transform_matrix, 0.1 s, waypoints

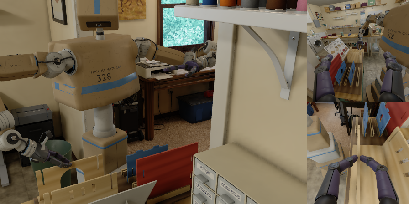R 247 -399 152, 29 74 -61, 93 -36 1, 3, tips 0 -8 145, 0 11 146. L 376 132 431, -22 -97 -13, -97 23 -5, 126, tips 0 75 146, 0 -74 147. Base. Camera 1144 -951 777, -60 72 -35, 77 64 0
right matrix: 0.218 0.932 0.290 0.247 0.572 -0.362 0.736 -0.399 0.790 0.005 -0.613 0.152; gripper: 0.003; thumb: 0.000 -0.008 0.145; index: 0.000 0.011 0.146
left matrix: -0.076 -0.973 -0.219 0.376 -0.115 0.227 -0.967 0.132 0.990 -0.049 -0.129 0.431; gripper: 0.126; thumb: 0.000 0.075 0.146; index: 0.000 -0.074 0.147
base: 0.000 0.000 0.000

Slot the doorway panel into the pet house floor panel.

right matrix: 0.218 0.932 0.289 0.247 0.572 -0.362 0.736 -0.399 0.791 0.005 -0.612 0.152; gripper: 0.005; thumb: 0.000 -0.009 0.145; index: 0.000 0.013 0.145
left matrix: -0.077 -0.973 -0.219 0.376 -0.114 0.226 -0.967 0.132 0.990 -0.050 -0.128 0.431
base: 0.001 0.000 0.001
